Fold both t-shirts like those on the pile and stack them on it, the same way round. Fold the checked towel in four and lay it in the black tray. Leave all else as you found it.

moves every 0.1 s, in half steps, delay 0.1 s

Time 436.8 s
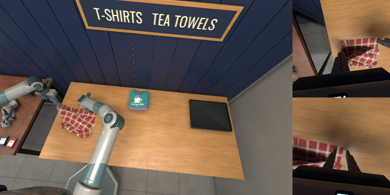C562 R395787361497600507600503491039e460687308 L330754367499600493600500491002e267688314

hold
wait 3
L502498498
R504496496 L504498498
hold
L504496498
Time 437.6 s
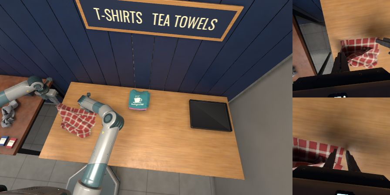C562 R395787361497600508600504491039e460688308 L330754367499600493600500491002e267688314

R502498498
hold
hold
R500510498e490506503
R498522500
R498528500
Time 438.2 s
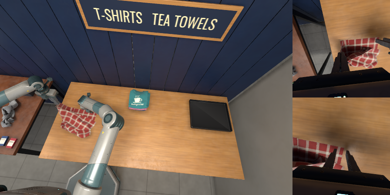C562 R395789361497600508600504491039e460688308 L330754367499600493600500491002e267688314

R498528502
R500520500
R500514500
hold
hold
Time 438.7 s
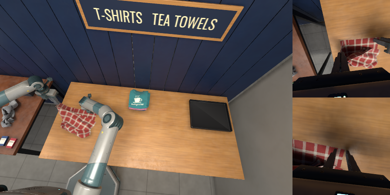C562 R395793362497600507600504491039e459690308 L330754367499600493600500491002e267688314

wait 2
R498502498
R496502498500500502497
R494502498
R492502498500500502493
R492502498
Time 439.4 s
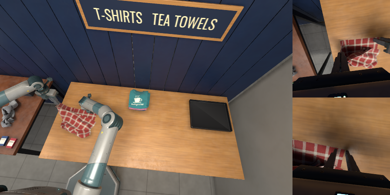C562 R394793362497600507599504491032e458691309 L330754367499600493600500491002e268688314

R490500499500500500492
R488500499
R492500498500500500497
R494502498
R496502498500500502495
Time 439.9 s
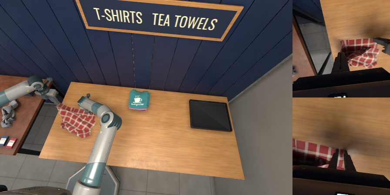C562 R392793362497600507600503491021e456691309 L330754367499600493600500491002e268688314

R496502498
R496502498
hold
R498502498500500500495
hold
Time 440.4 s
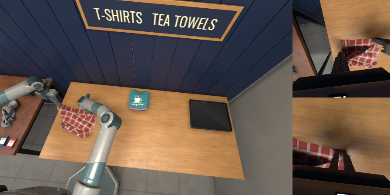C562 R391793362496600507599504491014e456691309 L330754367499600493600500491002e268688314

R500502498502500500493
R500502498502500500493
R500502496500500500495
R500502496500500500495
R502504496
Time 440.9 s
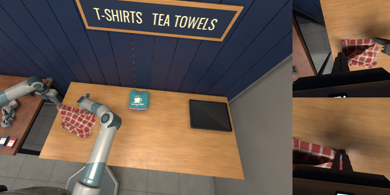C562 R391792362496600508599504491008e456691309 L330754367499600493600500491002e268688314

hold
hold
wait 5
R504490496 L502494498
R504476496 L502488498
R508458498 L502480496
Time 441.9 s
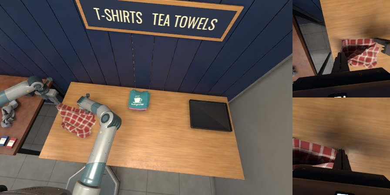C562 R391792362497600507600504491003e456690309 L330754367499600493600500491002e268688314

R510444497 L502472496
R516432495502500502500 L502468494
R523424491504500504500 L502464494
R533414488506500508500 L502460494506500496500
R545402485506500508500e568442470 L502456492509502491500
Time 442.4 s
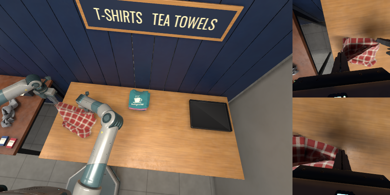C562 R394780362496599509599505491003e463682307 L330748366499600493600500491002e267685313

R555392483507498510500e578436461 L499448490513502487500
R565384480506498508500 L499440488513502485500
R571378478508498507500 L499430488515500485500
R577374475506498508500 L501426488515500485500
R579374475506498508500 L501422488515500487500
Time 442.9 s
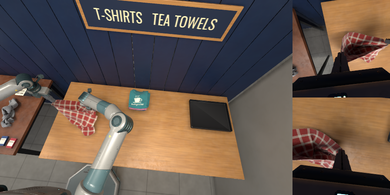C562 R404761359490599514599511492003e476671299 L330739365507600501599493489002e260682309

R581374475506498508500 L503418486515502487500e468472476
R579376475506500508500 L501418486515502487500e470470476
R575380477506500508500 L501420486515502485500
R569386478506498508500e560464436 L499424488513500485500
R561394482506498508500e552470441 L501428490513500485500
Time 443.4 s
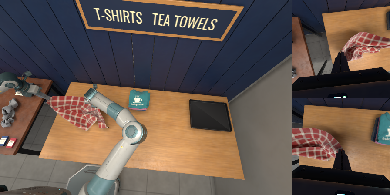C562 R422733354484597520598518494003e497659282 L330721363517598513598484487002e252676303

R553404485508498507500e547476445 L501430490513502487500
R547410485510498507500e541482449 L501434490511502489500
R545414487512498507500e539486452 L502436492511502489500
R543416487512498507500e535488454 L500438492511502489500
R541418487512496507500e533492458 L500440492511504489500
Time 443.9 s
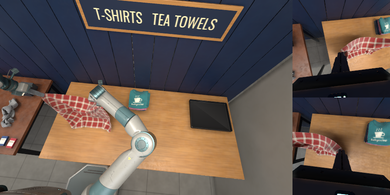C562 R432714351478594526597523497003e506655271 L330708361526594521596477485002e247672299

R539420488510496507500e530492460 L502440492511504489500
R539424488510496507500 L502440492509504491500
R537426490512498507500 L502442494509502491500
R535428490512498507500 L502444494509502491500
R533432490512498507500 L500444494511502489500
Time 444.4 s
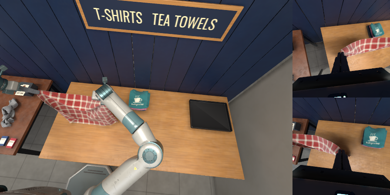C562 R440699349473590533596528501003e513654262 L331696360532591527594472481002e245669296

R529432490512498507500 L500446494511502489500
R528436492512498507500 L500446494511504489500
R526438492512498507500e514496473 L502448494511504491500
R524446495510498505500 L502452494509504491500
R516460495508498504500 L502464496508502494500
